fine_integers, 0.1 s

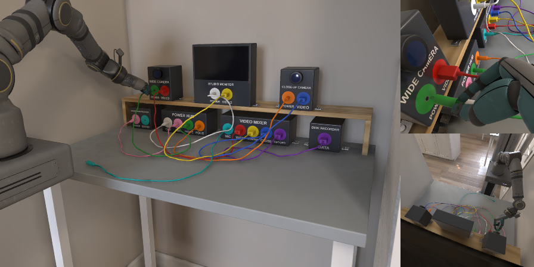R 700 92 169, 81 18 -56, 1 -95 -30, 0, tips 14 32 104, 13 49 105, 6 37 57. Base. Camera -312 -693 363, 84 46 -28, 48 -88 -3
69975,9193,16883,-25445,1910,-13009,0,1378,3235,10396,1342,4883,10500,552,3686,5723,0,0,0

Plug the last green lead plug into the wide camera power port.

70137,9279,16486,-25632,2138,-12806,0,1422,3592,10291,1430,4561,10414,544,3680,5658,3,-14,0
